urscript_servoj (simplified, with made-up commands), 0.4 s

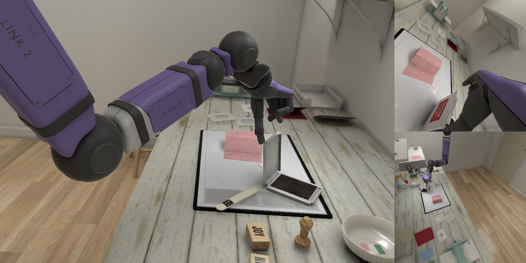R joints 16 20 97 16 -71 -31, 572 -206 146, 7 -26 -96, 99 -12 10, 64, tips 15 -10 122, 15 103 119, 7 36 87, -8 31 78, -18 32 70. Torso joints 350. Base. Camera -155 -371 434, 83 41 -39, 46 -89 4
servoj([0.2871, 0.3436, 1.6858, 0.2734, -1.2367, -0.5329])
rq_move(78)
set_thumb([0.015, -0.010, 0.122])
set_index([0.015, 0.103, 0.119])
set_middle([0.007, 0.036, 0.087])
set_ring([-0.008, 0.031, 0.078])
set_little([-0.018, 0.032, 0.070])
set_torso([0.350])
set_base([0.000, 0.000, 0.0000])

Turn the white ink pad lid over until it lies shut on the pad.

servoj([0.0889, 0.4201, 1.5575, 0.9504, -1.0491, -1.1819])
rq_move(79)
set_middle([0.007, 0.036, 0.086])
set_base([0.000, 0.000, -0.0001])
